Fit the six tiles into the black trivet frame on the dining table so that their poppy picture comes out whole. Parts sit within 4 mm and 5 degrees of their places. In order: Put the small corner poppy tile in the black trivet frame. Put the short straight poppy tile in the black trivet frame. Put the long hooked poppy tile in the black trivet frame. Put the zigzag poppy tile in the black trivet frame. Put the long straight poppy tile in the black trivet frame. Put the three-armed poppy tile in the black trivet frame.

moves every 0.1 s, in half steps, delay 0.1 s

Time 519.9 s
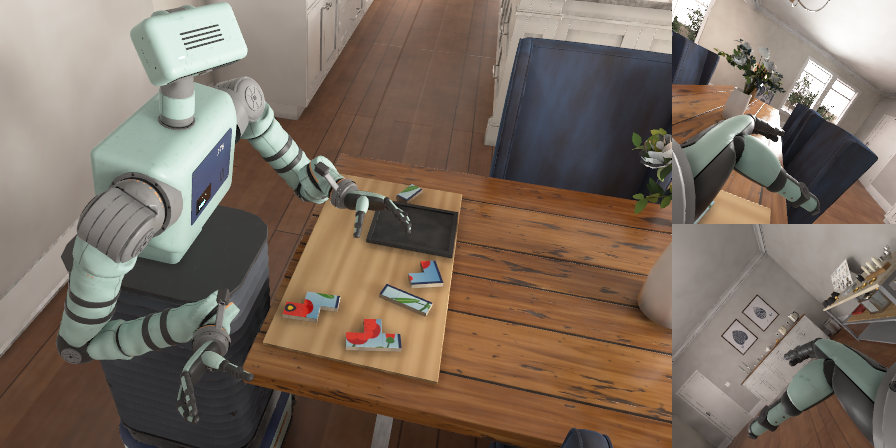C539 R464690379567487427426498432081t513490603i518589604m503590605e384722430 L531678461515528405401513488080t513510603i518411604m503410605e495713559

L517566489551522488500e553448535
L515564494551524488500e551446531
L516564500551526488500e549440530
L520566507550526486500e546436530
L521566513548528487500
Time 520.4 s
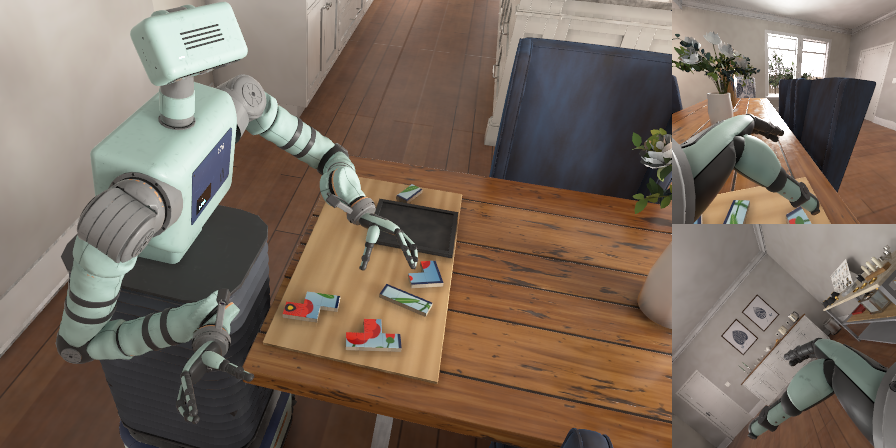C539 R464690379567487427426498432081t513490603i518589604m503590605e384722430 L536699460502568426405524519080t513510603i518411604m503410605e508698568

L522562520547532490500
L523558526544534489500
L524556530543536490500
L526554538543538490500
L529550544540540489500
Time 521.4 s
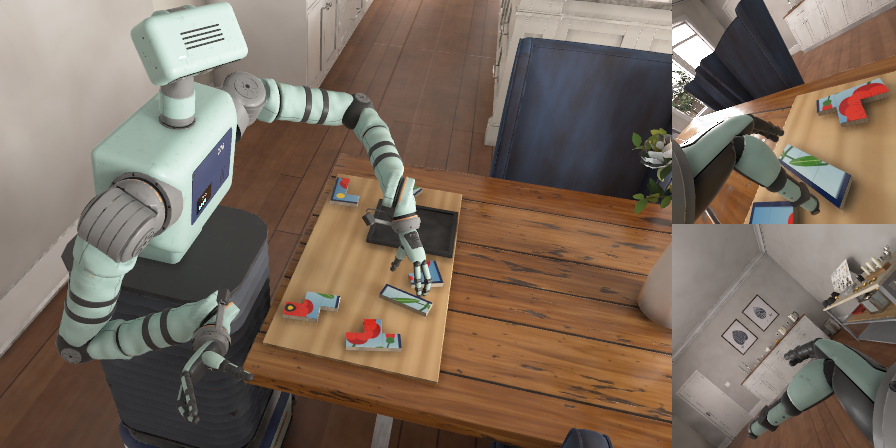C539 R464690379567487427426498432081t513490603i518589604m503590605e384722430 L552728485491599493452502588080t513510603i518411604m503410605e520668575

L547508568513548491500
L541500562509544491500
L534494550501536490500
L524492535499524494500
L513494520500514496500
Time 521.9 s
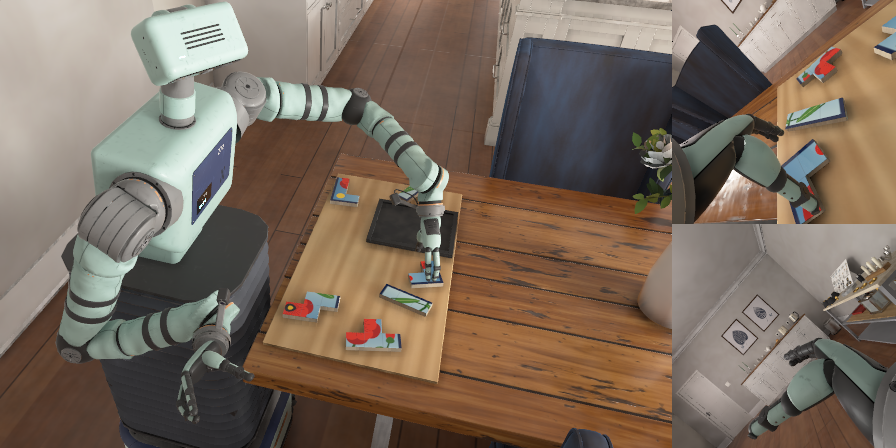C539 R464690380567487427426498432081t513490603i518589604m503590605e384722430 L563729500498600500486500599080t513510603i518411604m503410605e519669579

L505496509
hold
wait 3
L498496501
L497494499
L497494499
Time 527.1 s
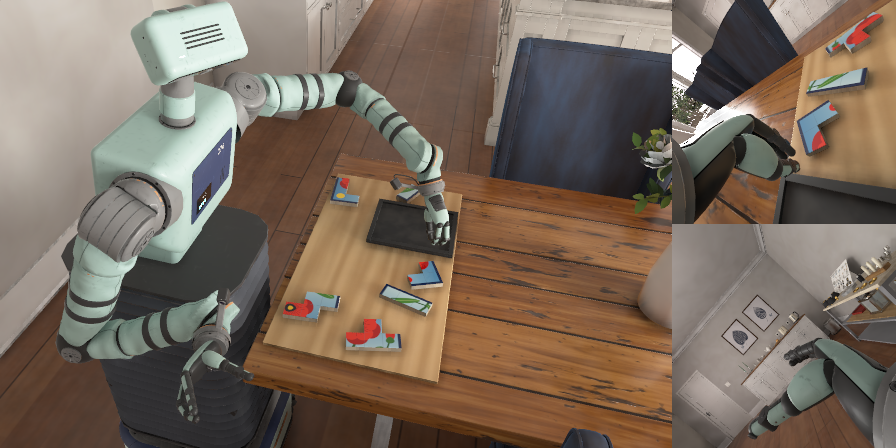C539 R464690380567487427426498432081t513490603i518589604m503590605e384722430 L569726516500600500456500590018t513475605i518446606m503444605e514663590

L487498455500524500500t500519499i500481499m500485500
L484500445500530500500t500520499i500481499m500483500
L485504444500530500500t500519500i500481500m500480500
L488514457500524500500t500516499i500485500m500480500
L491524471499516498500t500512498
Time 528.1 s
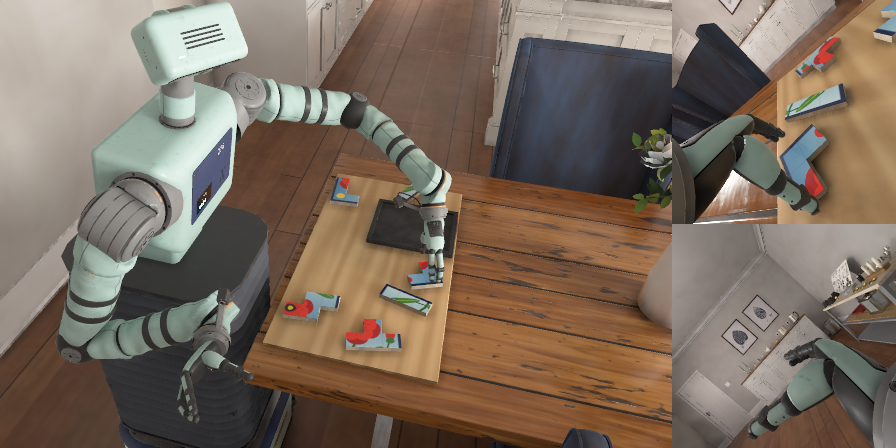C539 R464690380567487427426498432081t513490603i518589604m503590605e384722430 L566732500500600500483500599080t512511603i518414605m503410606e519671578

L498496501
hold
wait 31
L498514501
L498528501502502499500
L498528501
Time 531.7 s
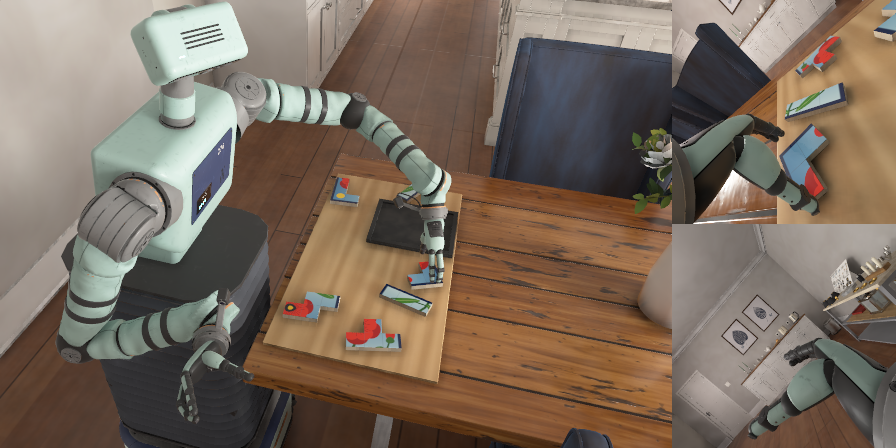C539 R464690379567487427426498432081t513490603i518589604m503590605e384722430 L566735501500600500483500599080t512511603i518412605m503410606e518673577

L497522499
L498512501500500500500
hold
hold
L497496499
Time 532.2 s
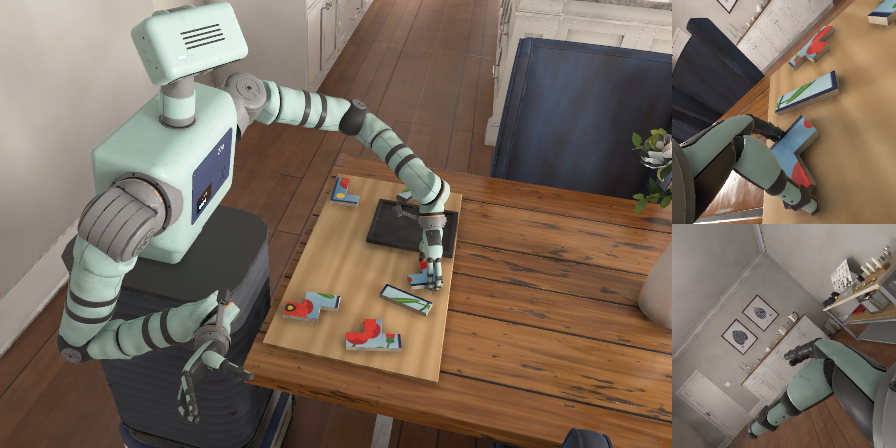C539 R464690379567487427426498432081t513490603i518589604m503590605e384722430 L566739501500600500484500599080t512511603i518412605m503410606e518675576

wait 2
Lt500492502i500503501m500503500
Lt500490502i500505501m500505500
Lt500491501i500505500
Lt500499500i500498499m500504499
Lm500504499
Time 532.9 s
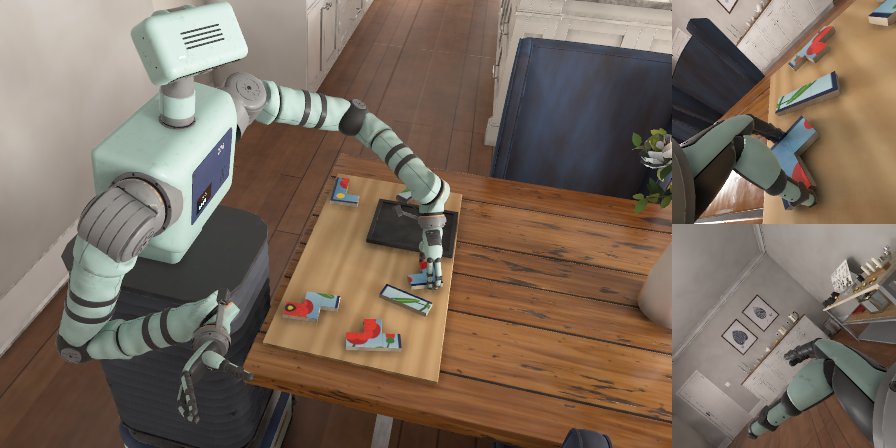C539 R464690379567487427426498432081t513490603i518589604m503590605e384722430 L566739501500600500484500599078t512505604i518415606m503415605e518675576

Lm500505500
Lt500496501i500499500m500501501
Lt500486502i500505501m500503501
Lt501475501i500512502m500507500
Lt501470500i500517503m500511500
hold
Li499517503m500512500
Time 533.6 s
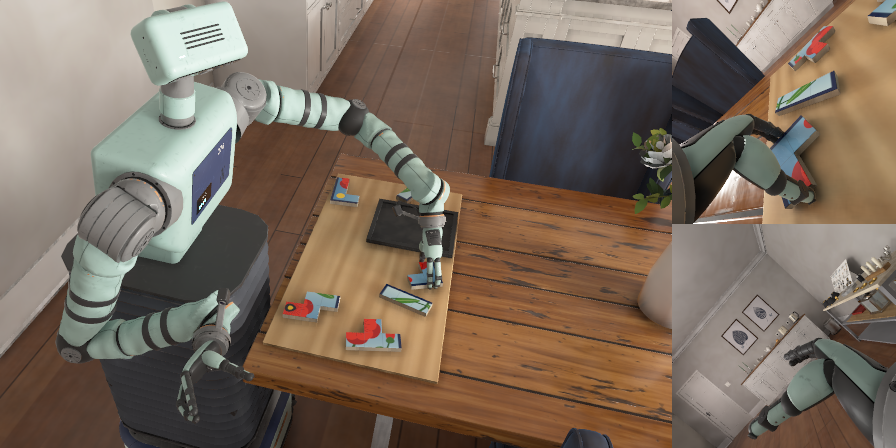C539 R464690380567487427426498432081t513490603i518589604m503590605e384722430 L566739501500600500484500599074t513503605i518416606m503417605e518675576

hold
hold
L498482501
L499464503500498500500
L501448511500492500500
L504440523500486500500
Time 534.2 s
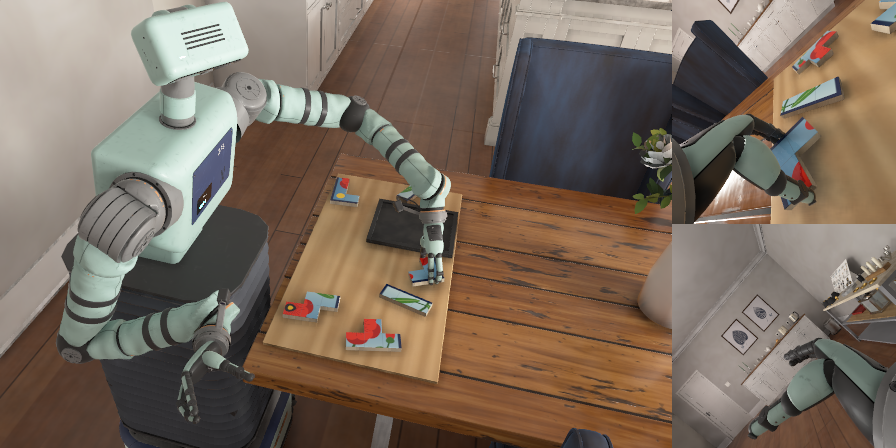C539 R464690379567487427426498432081t513490603i518589604m503590605e384722430 L566735501500600500483500598074t513503604i517416606m503417605e518673578

L510450547500472500500e491456542
L517468568500458500500e482458551
L518482579500452500500e476466552
L519490581498450501500e477474545
L519494581500450500500
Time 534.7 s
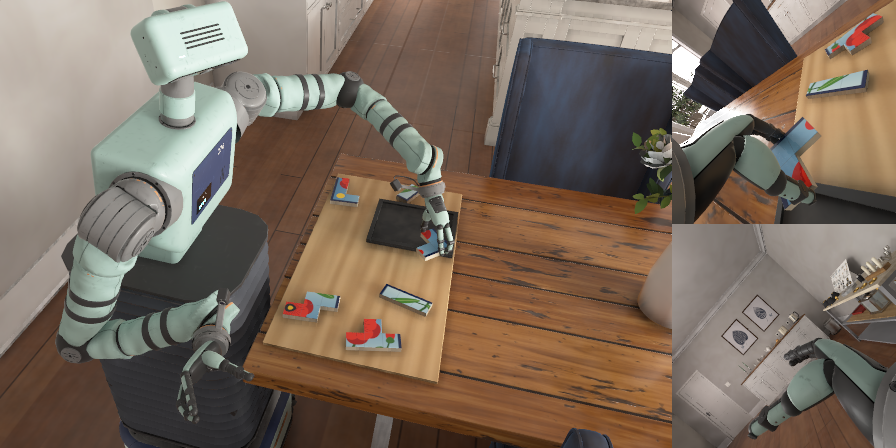C539 R464690380567487427426498432081t513490603i518589604m503590605e384722430 L570726517500600500450500587074t513503604i517416606m503417605e514663590

L518496579500450500500t500471500
L518496579500450500500
L518496579500450500500
L518500579500450500500
L518502574500452500500
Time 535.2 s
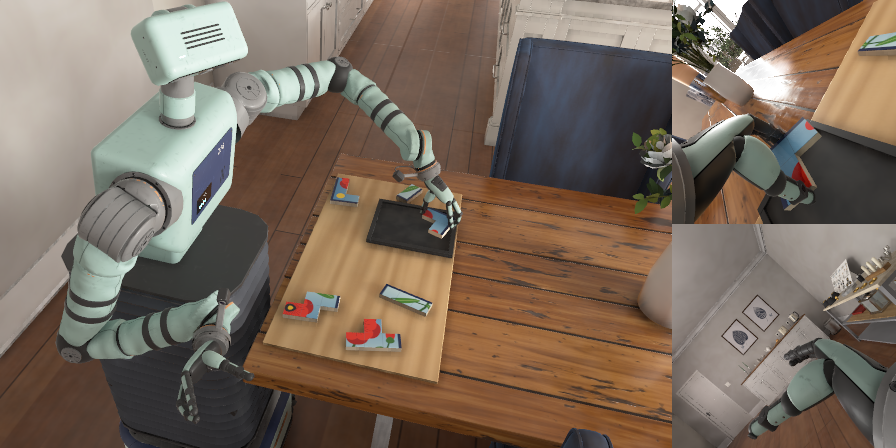C539 R464690380567487427426498432081t513490603i518589604m503590605e384722430 L577726542500600499413500550074t512504604i517417606m503417605e506657601

L517506564502458499500
L512510551502466499500
L507514533500478500500
L502514517500490500500
L498506505502496499500
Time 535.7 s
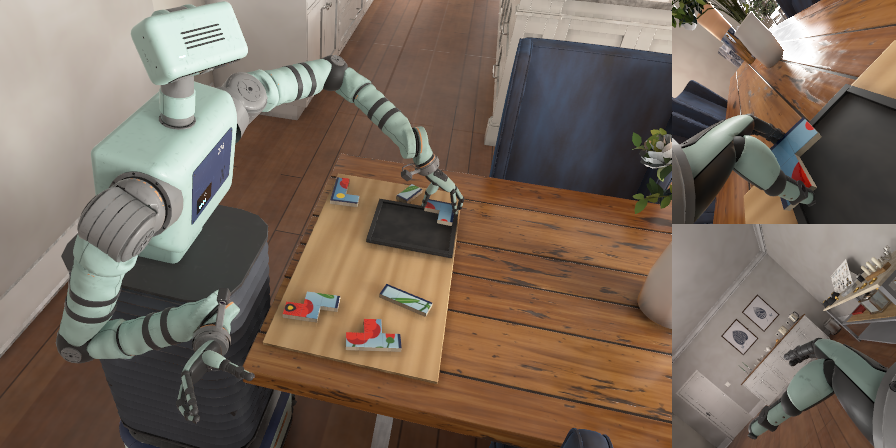C539 R464690380567487427426498432081t513490603i518589604m503590605e384722430 L580730554500600499403500526074t512504604i517417606m503417605e504658603

hold
hold
hold
L499496498
L498498496496500500500
L495498496491500500500
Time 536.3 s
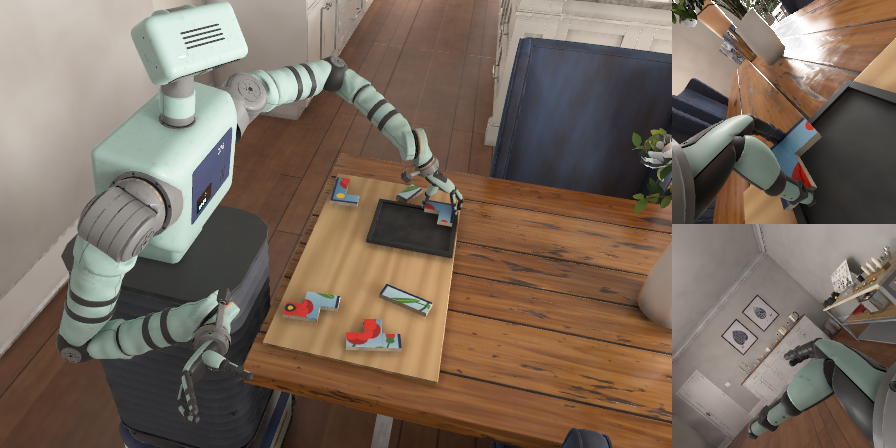C539 R464690380567487427426498432081t513490603i518589604m503590605e384722430 L580731554500600499403500525074t512504604i517417606m503417605e504658603

L495502498490500499500
L497508499
L497512499
L496514497
L500510500
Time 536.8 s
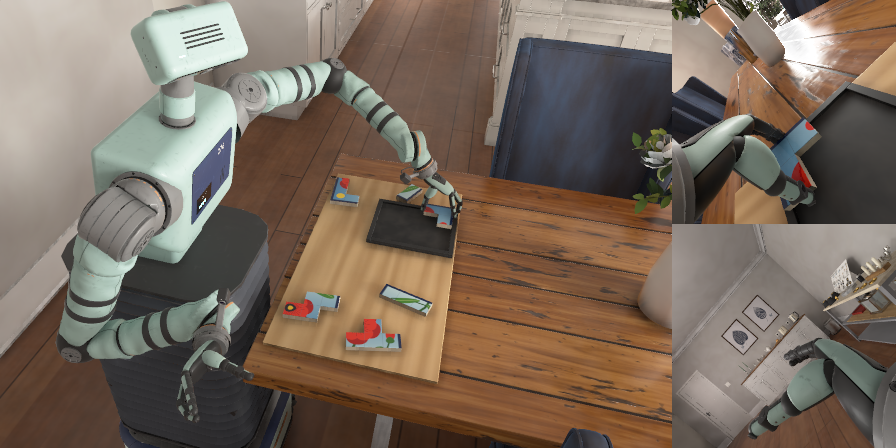C539 R464690380567487427426498432081t513490603i518589604m503590605e384722430 L580733554500600494403502525074t512504604i517417606m503417605e503660604

L504502503
L504496503
hold
hold
hold
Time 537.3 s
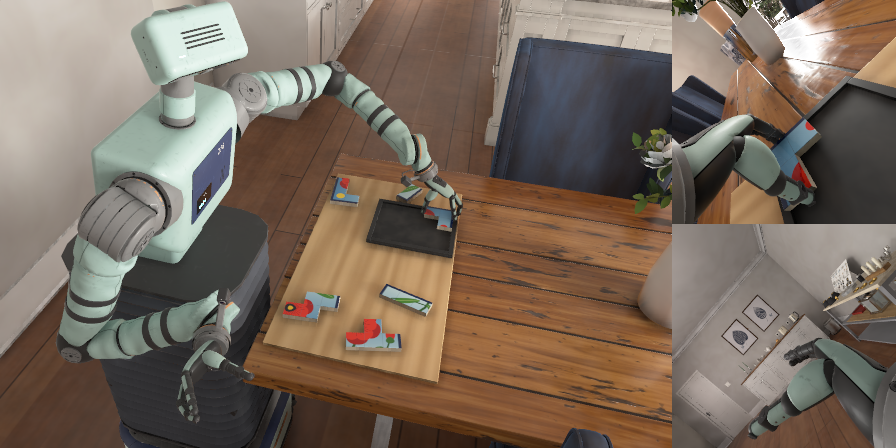C539 R464690380567487427426498432081t513490603i518589604m503590605e384722430 L581735554500600494403501524074t512504604i517417606m503418605e504661603

hold
L499496498t501485501i500508501m500505500
Lt501500500i500499500m500500501
Lt500501500m500499500
L497496499t500501501i500498500m500498500
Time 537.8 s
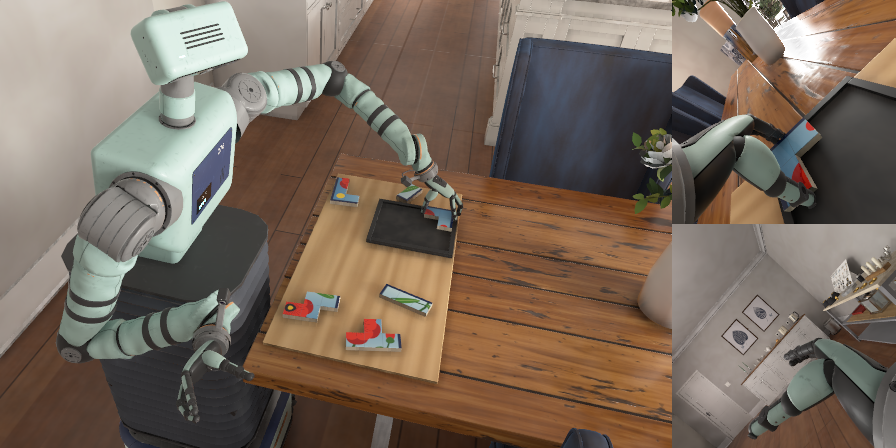C539 R464690380567487427426498432081t513490603i518589604m503590605e384722430 L581735554500600494403502524077t512506604i518416606m503417606e504661603

Lt500501501m500498500
Lt500501500m500497500
Lt500502500m500496500
Lt500503499i500498499m500496499
Li500497499
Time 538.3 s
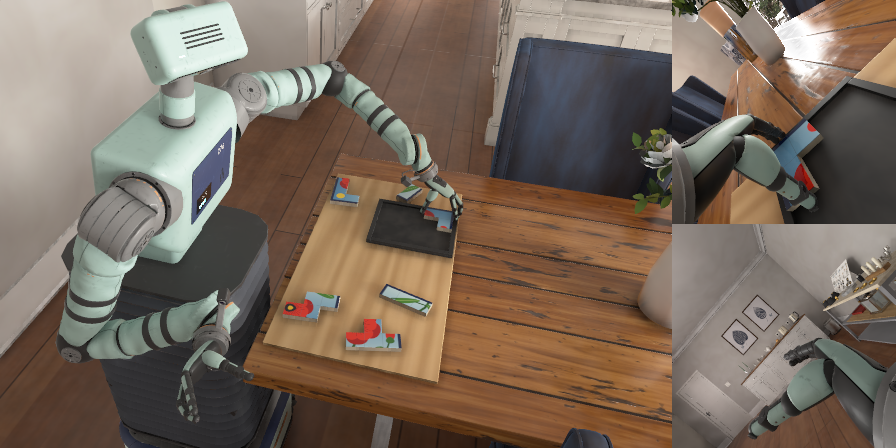C539 R464690380567487427426498432081t513490603i518589604m503590605e384722430 L581735554500600494403502524080t512509604i518415605m503412606e504661603

Li500497499
Lt501501500i500497499
hold
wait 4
L497482499
L496466502500498500500
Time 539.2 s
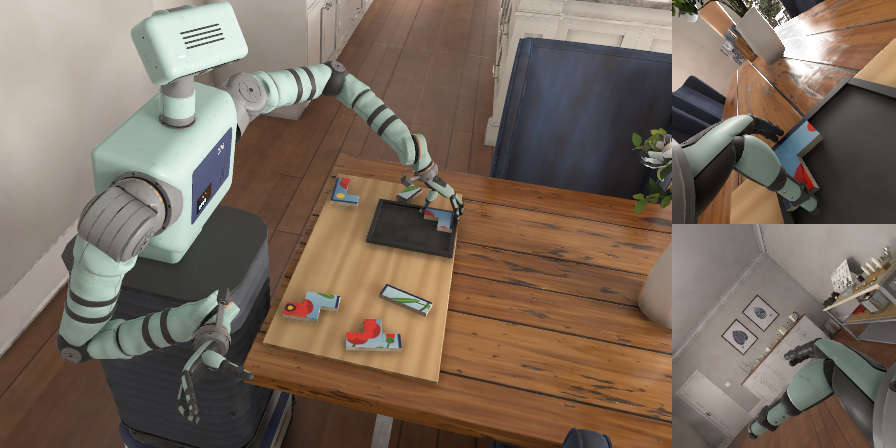C539 R464690380567487427426498432081t513490603i518589604m503590605e384722430 L581735554500600494403502524080t513510603i518411604m503411605e504661603

L491458512501486502500
L483460523501474502500
L476472536501460502500
L471484548504450503500e484478516
L469492551504446503500
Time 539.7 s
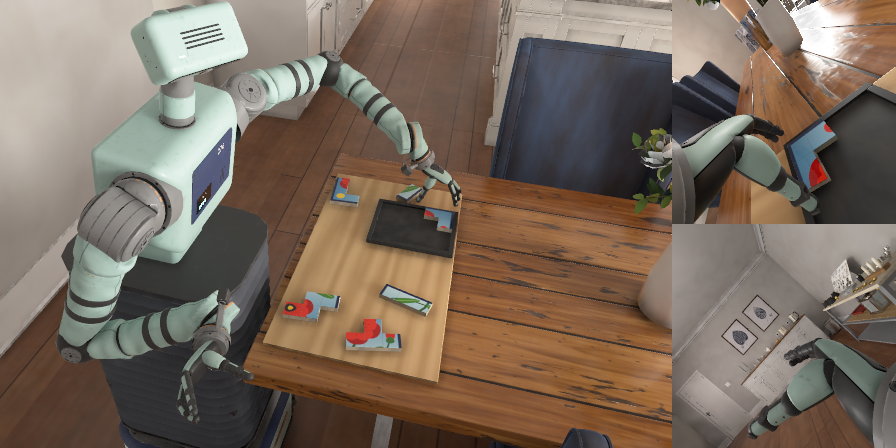C539 R464690380567487427426498432081t513490603i518589604m503590605e384722430 L577727561500600495400500501080t513510603i518411604m503411605e500654608

L469496551504444503500
L469496551504444503500
L469498551504446503500
L469502551504446503500
L470506549504446503500
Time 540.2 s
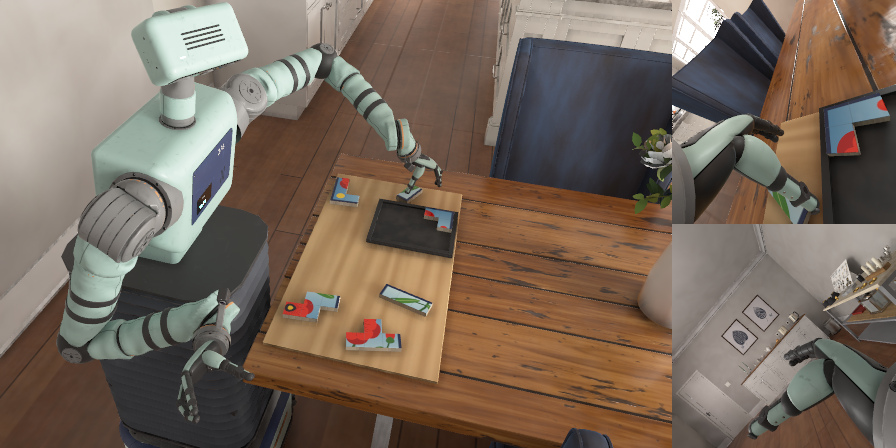C539 R464690380567487427426498432081t513490603i518589604m503590605e384723430 L569726575501600497413499451080t513510603i518411604m503411605e496652610

L473514542504454503500
L479520532503464501500
L486520519503478501500
L493518508503490501500
L496510502
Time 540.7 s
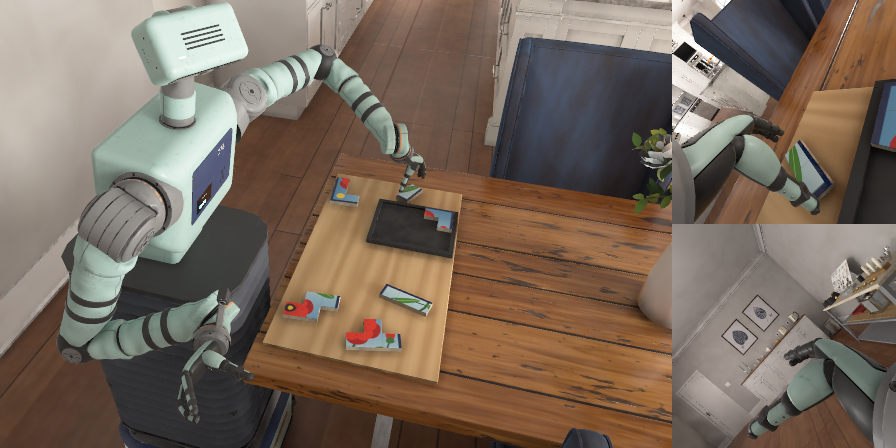C539 R464690380567487427426498432081t513490603i518589604m503590605e384723430 L564731584500600499434500425080t513510603i518411604m503411605e497654610

hold
L497496499500500500500
L497496499
L497500499
L497512499
L497526499
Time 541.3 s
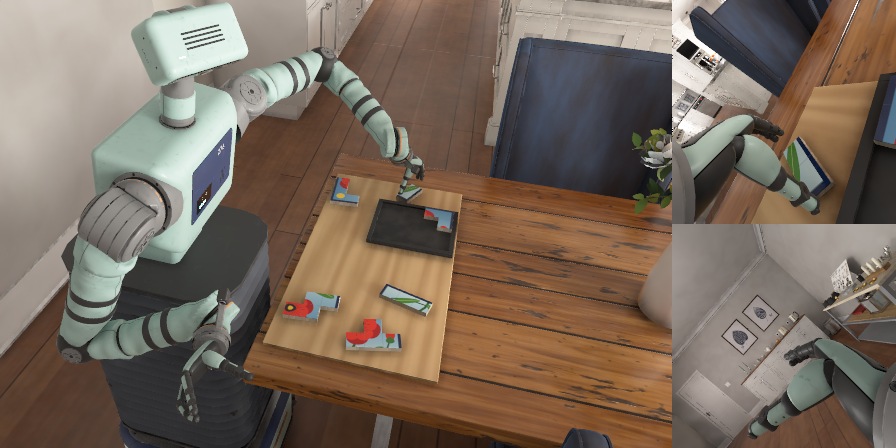C539 R464690380567487427426498432081t513490603i518589604m503590605e384723430 L564733585500600500435500424080t513510603i518411604m503411605e497655610

L497528499
L499522498
L499510498
L497502499
hold
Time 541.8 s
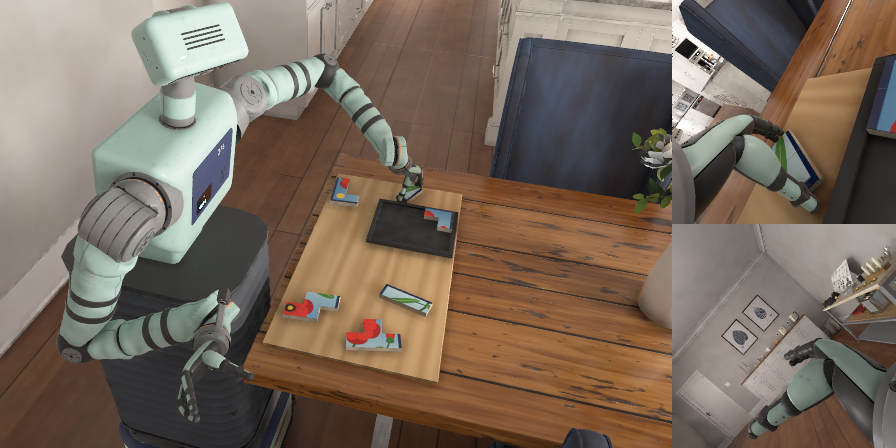C539 R464690380567487427426498432081t513490603i518589604m503590605e384723430 L564739585500600500435500424080t513510603i518411604m503411605e498659609

hold
Lt500497501i500507501m500504500
Lt500495501i500509501m500506500
Lt500495501i500508501
Li500501500m500506500
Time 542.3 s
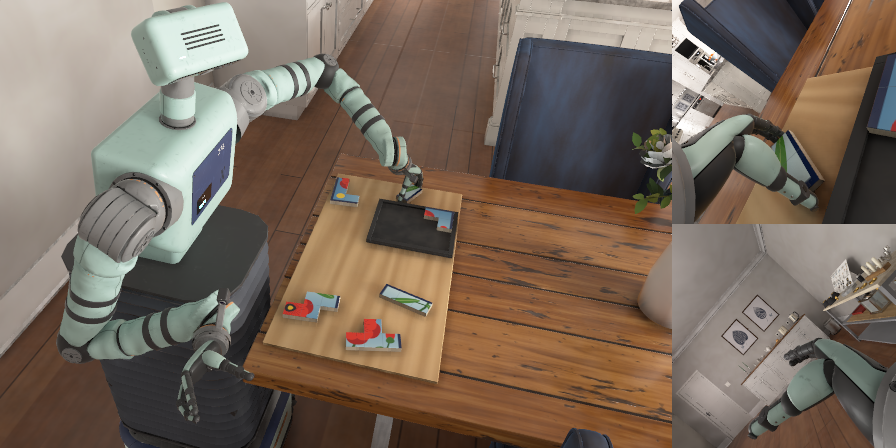C539 R464690380567487427426498432081t513490603i518589604m503590605e384723430 L564739585500600500435500424078t513507604i518417605m503415605e498659609

Lt500499500m500506500
Lm500501500
Lt500486502i500510501m500503500
Lt500473502i500517501m500507500
Lt501464500i500523500m501511500
Lm501512500
Li499523500
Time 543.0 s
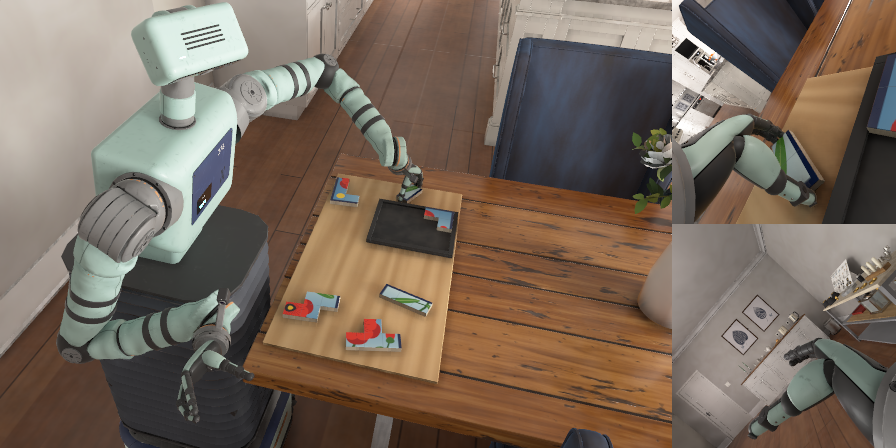C539 R464690380567487427426498432081t513490603i518589604m503590605e384723430 L564739585500600500435500424073t513504604i518419605m504418605e498659609

Lm500512500
hold
L497492499
L497480499
L498464496
L493450488500506500500
L490440478500514500500
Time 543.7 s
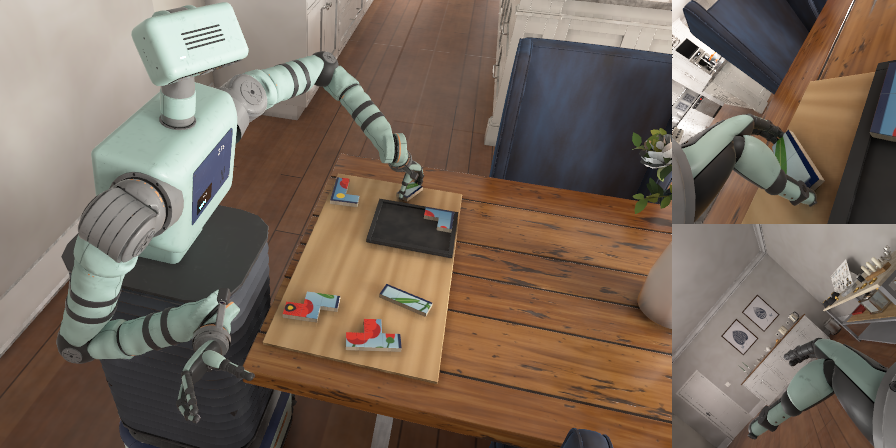C539 R464690380567487427426498432081t513490603i518589604m503590605e384723430 L564735584500600500434500425073t513504604i518419605m503418605e497655610

L482450455500526500500
L473466435500540500500e495478503
L471480427500546500500
L469490423500548500500
L468496424498548501500
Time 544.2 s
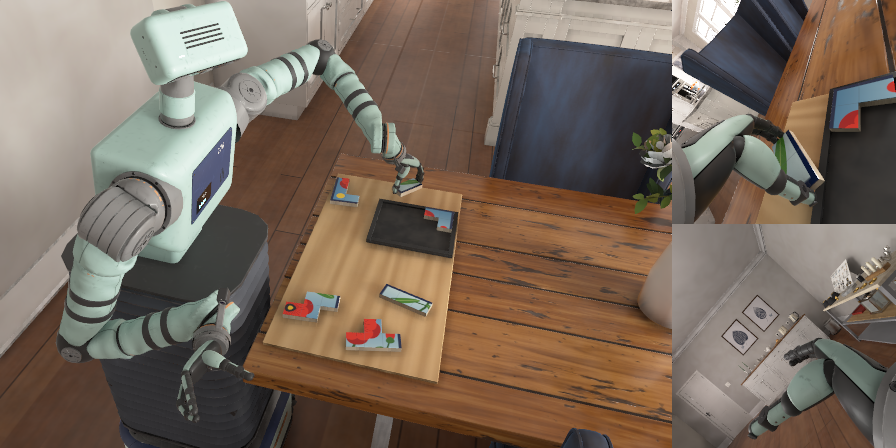C539 R464690380567487427426498432081t513490603i518589604m503590605e384722430 L558725569501600500413501450073t513504604i518419605m503418605e495651611

L469496423498548501500
L469496423500548500500
L469498423500548500500
L469500423498550501500
L470502425498548501500
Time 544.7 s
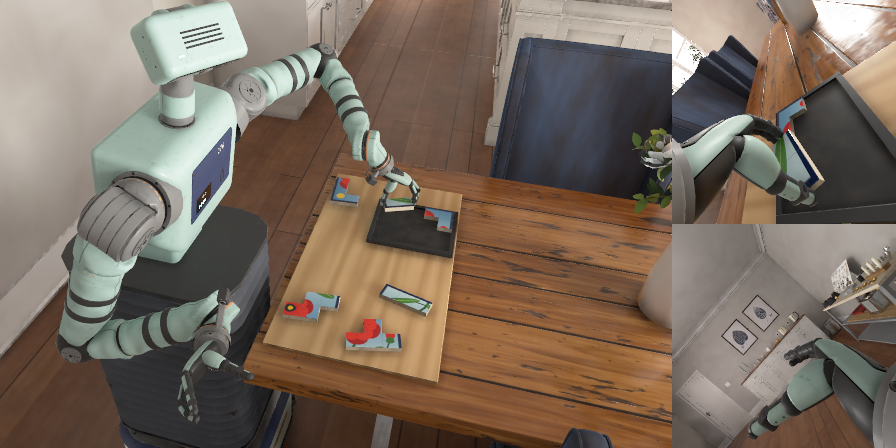C539 R464690380567487427426498432081t513490603i518589604m503590605e384722430 L550726549500600501400500493073t513504604i518419605m503418605e497654610

L473506435500540500500
L478512448500532500500e517514486
L486514467498520501500
L491514484498510501500
L494506494
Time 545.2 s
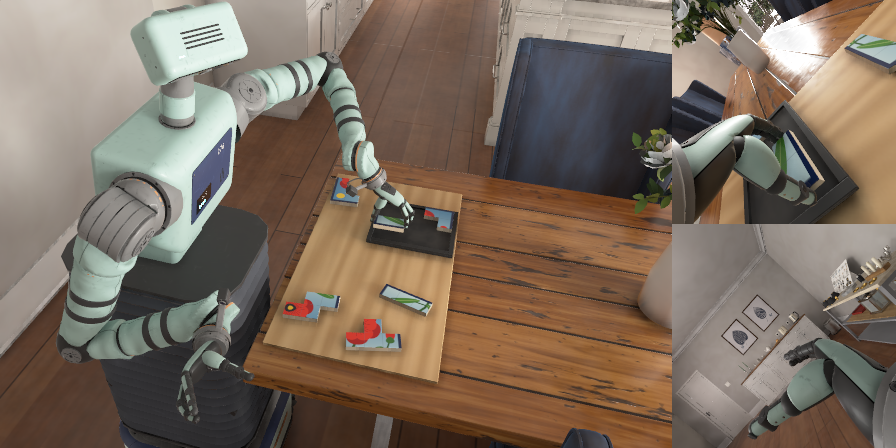C539 R464690380567487427426498432081t513490603i518589604m503590605e384722430 L545729535500600500403500522073t513504604i518419605m503418605e500657607

L497500499
hold
hold
L501502502501500497500
L504506503
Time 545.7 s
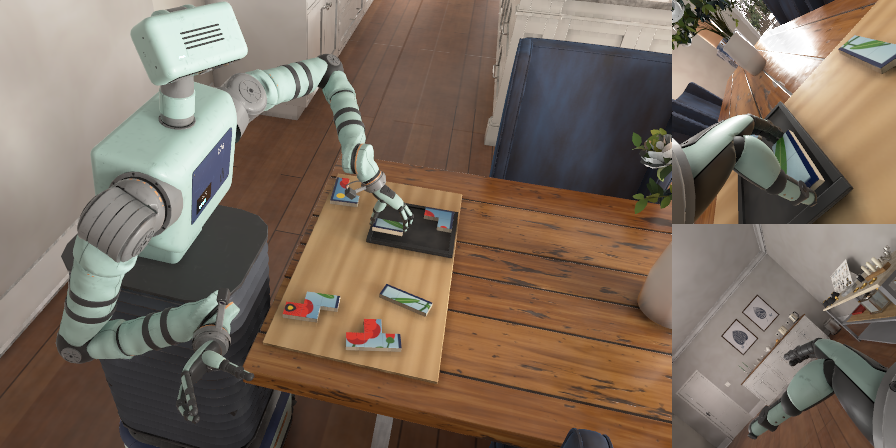C539 R464690380567487427426498432081t513490603i518589604m503590605e384722430 L545731535500600500403500524073t513504604i518419605m503418605e500658607

L503510501
L500512500
L498514501
L497514499
L494508497
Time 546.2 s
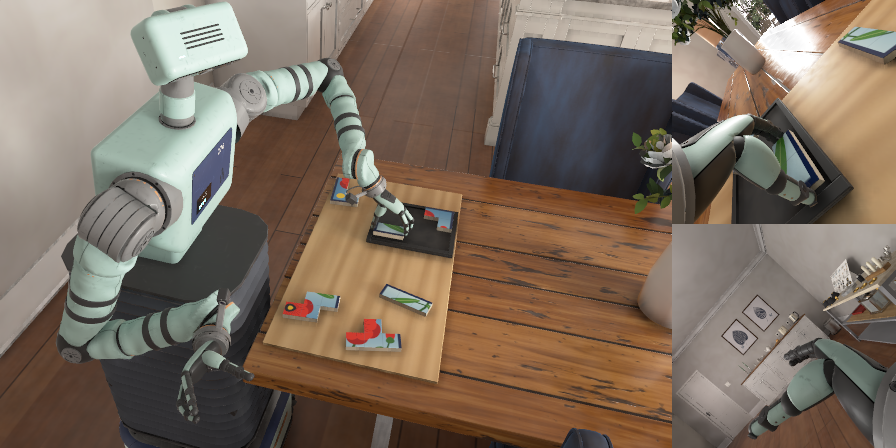C539 R464690380567487427426498432081t513490603i518589604m503590605e384722430 L545735535501600500403501524073t513504604i518419605m503418605e501661606

L494500497
hold
L496496497
hold
hold
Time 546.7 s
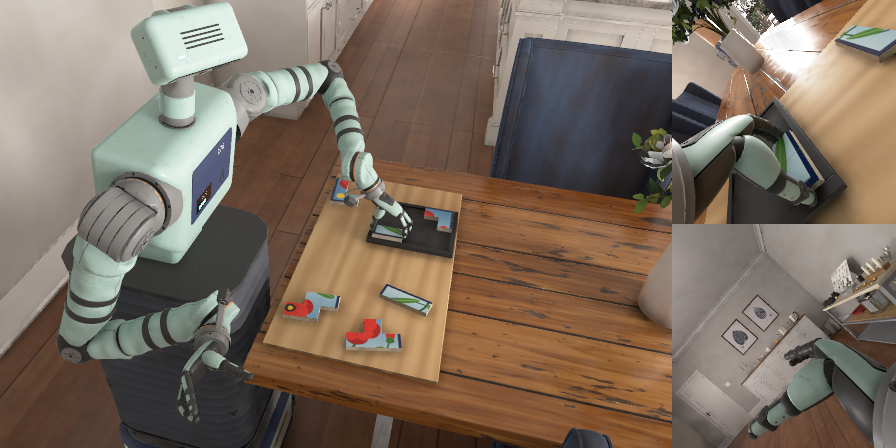C539 R464690380567487427426498432081t513490603i518589604m503590605e384722430 L544736535501600500403501524073t513504604i518419605m503418605e501662606

Lt501475501i499518501m500509500
Lt500492501i500506501m500503500
Lt500501500i500499500m500499500
Lt500501500i500499500m500499500
Lt500501500i500498500m500498500
Lt500501500i500498500m500498500
Lt500503499i500496500m500494500
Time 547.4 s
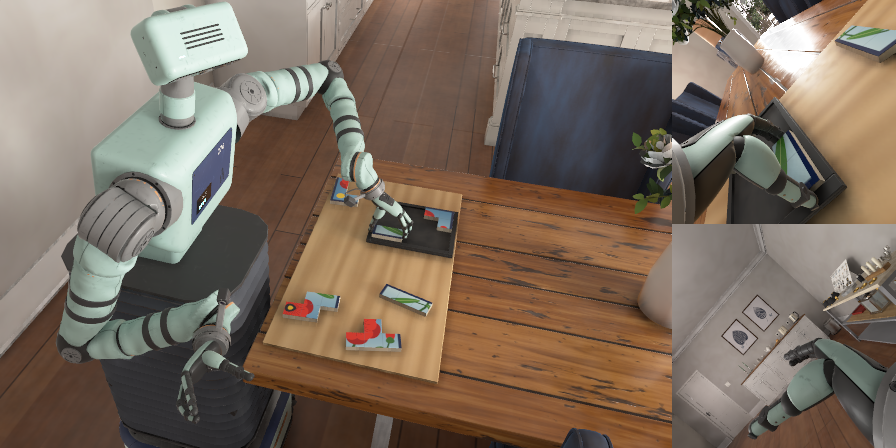C539 R464690380567487427426498432081t513490603i518589604m503590605e384722430 L544736535501600500403501524078t513507604i518416605m503416605e501662606

Li500495499
Li500496499
hold
hold
hold
hold
